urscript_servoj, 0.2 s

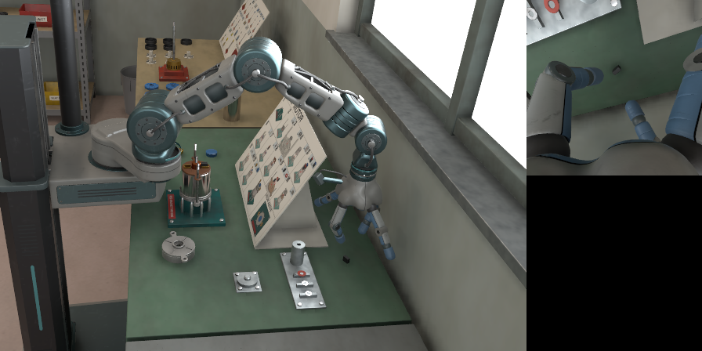R joints 61 -43 46 78 0 55 -41, 586 -295 93, 0 0 -100, 93 38 0, 50, tips 0 -32 158, 124 0 138, 0 37 158, -124 0 138. Torso joints 581. Base. Camera 32 -1373 919, 25 83 -50, 97 -24 8
servoj([1.0704, -0.7456, 0.8090, 1.3668, -0.0033, 0.9663, -0.7112])
rq_move(175)
set_thumb([0.000, -0.032, 0.158])
set_index([0.124, 0.000, 0.138])
set_middle([0.000, 0.037, 0.158])
set_ring([-0.124, 0.000, 0.138])
set_torso([0.581])
set_base([0.000, 0.000, 0.0000])

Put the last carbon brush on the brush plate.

servoj([1.0657, -0.7487, 0.8151, 1.3715, -0.0032, 0.9552, -0.7004])
rq_move(211)
set_thumb([0.000, -0.019, 0.158])
set_middle([0.000, 0.024, 0.158])
set_base([0.000, 0.000, -0.0003])
